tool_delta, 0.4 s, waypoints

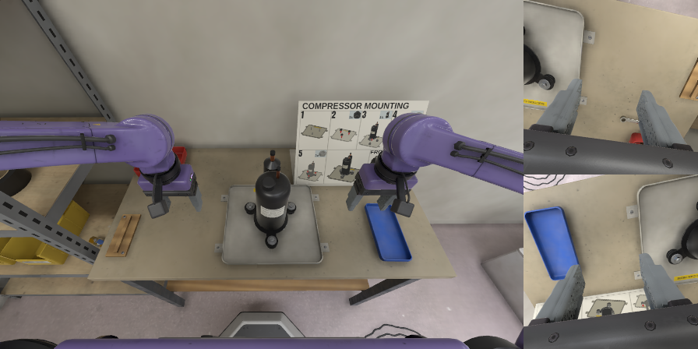R 252 454 267, 0 100 0, -100 0 -1, 66. L -190 454 264, 0 100 0, -100 0 -1, 66. Base. Head 0 52. Camera 666, 0 79 62, 100 0 0

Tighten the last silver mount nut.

done
